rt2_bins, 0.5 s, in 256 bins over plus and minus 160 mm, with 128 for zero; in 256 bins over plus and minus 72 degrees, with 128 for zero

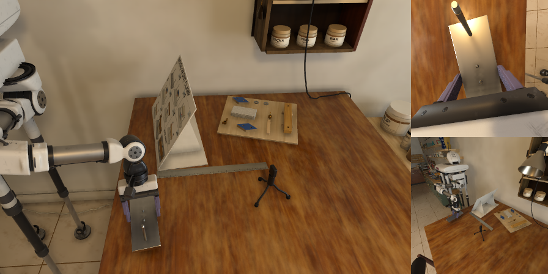R 640 -320 843, 6 -32 -95, -98 -18 0, 80. Base. Camera 798 -873 1616, 4 76 -65, 100 -5 0

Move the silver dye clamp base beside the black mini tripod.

0 138 129 129 127 129 132 93 128 128 128
